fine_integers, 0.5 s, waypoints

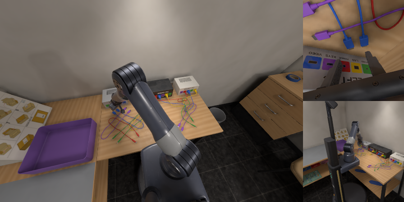R 543 341 59, 34 32 -89, -70 72 0, 54. Base. Head -12 53. Camera 14 140 770, 59 -12 -80, -20 -98 0
54331,34108,5948,-10106,24836,2459,5373,0,0,0,-2027,9191

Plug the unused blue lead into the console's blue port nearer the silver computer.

53997,33373,4363,-10454,24756,2487,2973,9,0,0,-2028,9191
